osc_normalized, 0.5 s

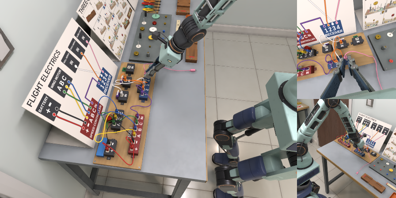R 562 -131 85, 53 0 -85, 0 -100 0, 11. Base. Camera 478 473 764, 8 -57 -82, -99 -13 -1

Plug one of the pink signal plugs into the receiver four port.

[0.013, 0.000, -0.072, -0.007, -0.013, 0.001, 1.00, 0.000, 0.000, 0.000]
